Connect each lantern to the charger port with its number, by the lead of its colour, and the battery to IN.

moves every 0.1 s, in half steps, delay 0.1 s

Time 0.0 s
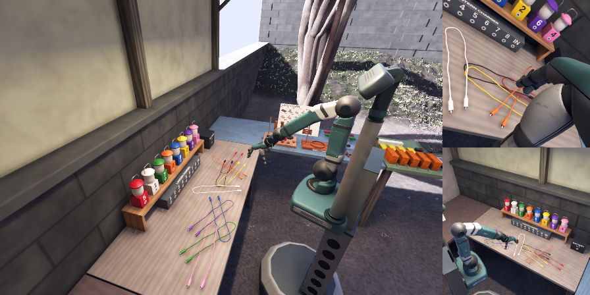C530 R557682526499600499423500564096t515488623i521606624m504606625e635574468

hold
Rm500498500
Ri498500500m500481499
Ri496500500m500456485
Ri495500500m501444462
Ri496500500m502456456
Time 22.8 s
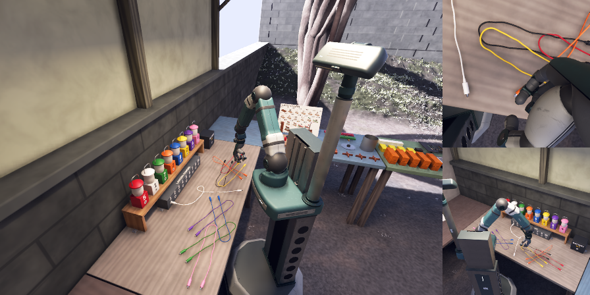C530 R537702547545571446448570549010t517529606i517565608m506543574e550576512

B500500527
B500500542
R498500499 B500500554
B500500562
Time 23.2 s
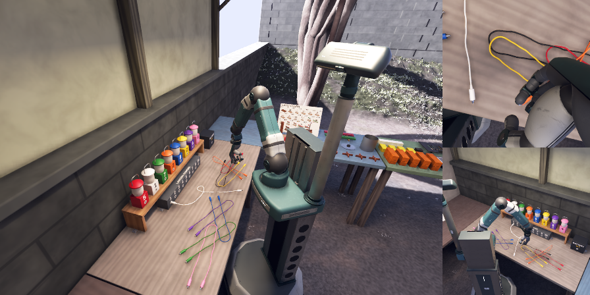C530 R529702542551571451443570543010t517529606i517565608m506543574e545576508

R498500499 B500500569
B500500573
B499500575
B499500573
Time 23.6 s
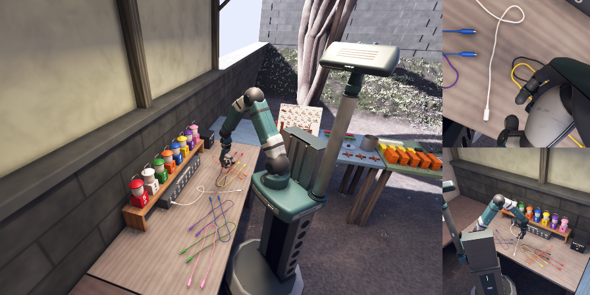C530 R513702528560571463435570530010t517529606i517565608m506543574e536576499

B499500569
B499500561
B499500550
B499500539
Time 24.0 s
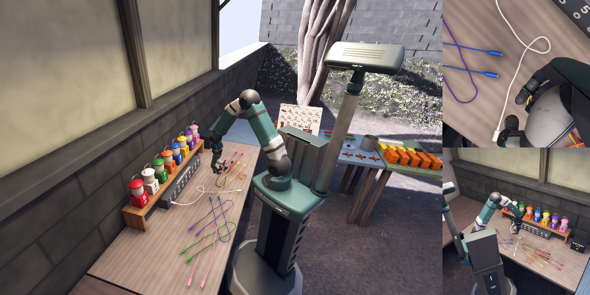C530 R503702515566571475431570517010t517529606i517565608m506543574e531576490

R502500501 B499500525
B499500512
B496500505
R502500501 B488500508
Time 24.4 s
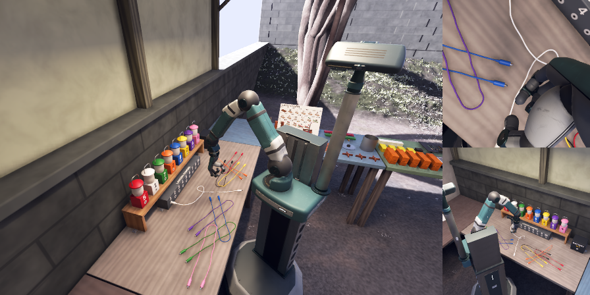C530 R501702512567571478430570514010t517529606i517565608m506543574e531576488

B478500517
B469499528
B461499538
R500500500 B454498543
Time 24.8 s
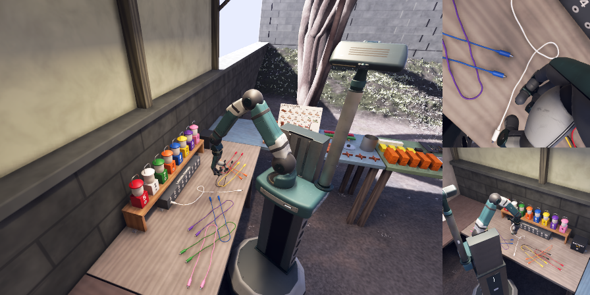C530 R508702516568571481430570510010t517529606i517565608m506543574e538576494

B448497548
B442496552
R500500500 B436496554
B432495555
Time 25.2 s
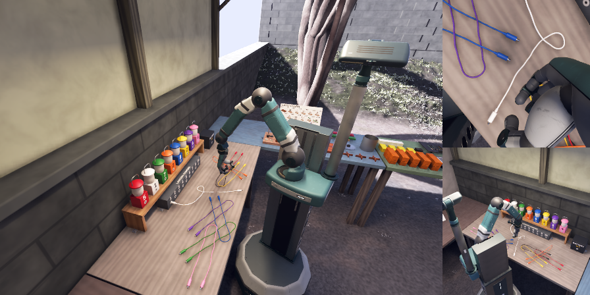C530 R519702523570571491429570501010t517529606i517565608m506543574e552576505

B430495556
B429495556
B429495554
B431495553
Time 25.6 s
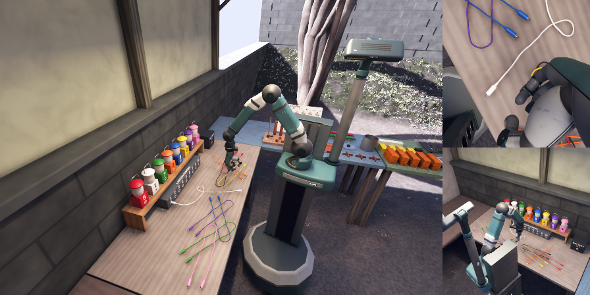C530 R531702533570571503430570489010t517529606i517565608m506543574e567576522

B433495549
B437496545
B442496541
B448497537
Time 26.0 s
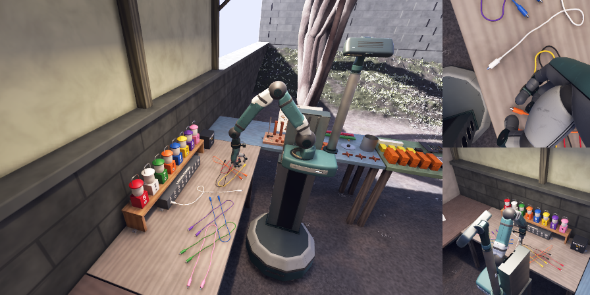C530 R541702545569571513432570478010t517529606i517565608m506543574e577576539

B455497531
B462498526
B471498520
R500500500 B480498513
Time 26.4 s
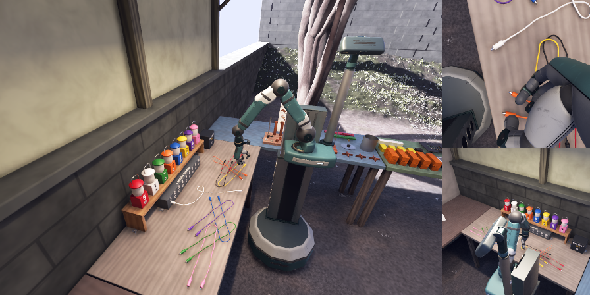C530 R545702554568571519434570472010t517529606i517565608m506543574e583576551

B489498507
R498500499
hold
hold
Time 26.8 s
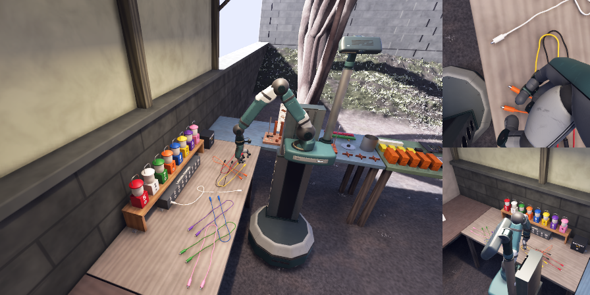C530 R546702556568571520435570472010t517529606i517565608m506543574e583576553

hold
hold
hold
hold
